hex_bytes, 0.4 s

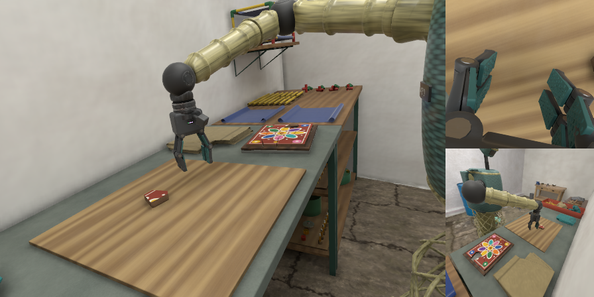R -119 269 745, 1 100 1, -90 1 -44, 67. Base. Camera 344, -4 31 95, 99 13 0

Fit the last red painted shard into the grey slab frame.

924C3D8517F380B70567A800800800
